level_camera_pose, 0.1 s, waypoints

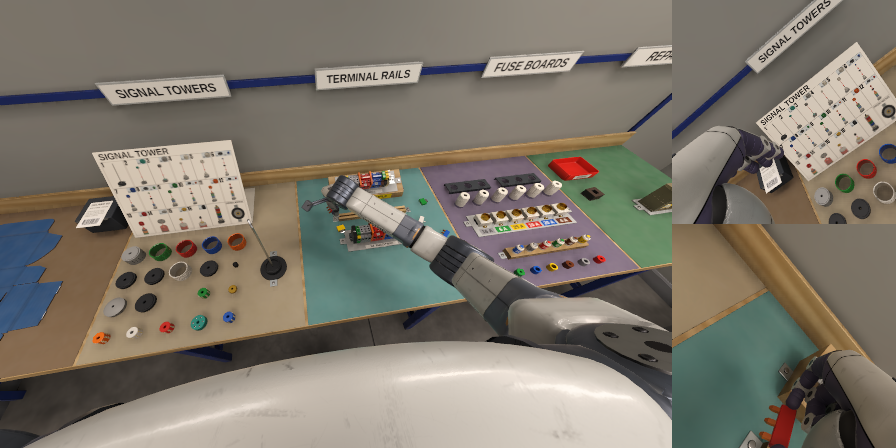R -14 631 519, 9 99 6, -35 -2 94, 19, tips 17 22 107, 17 69 108, 6 44 68, -10 42 60, -21 40 54. L -549 181 177, 0 100 0, 15 0 -99, 96, tips 15 12 123, 21 -106 124, 4 -106 125, -13 -107 122, -28 -104 102. Base. Head -9 54. Camera 703, 0 81 58, 100 0 0
R496658380509599506465498594019t500500500i500500500m500500500r500500500l500500500 L363545294500600500515500401096t500500500i500500500m500500500r500500500l500500500 B500500500 E500500

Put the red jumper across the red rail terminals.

R502655377520597514449498586017t500502499i500497499m500500499r500500499 B500500501 E501500
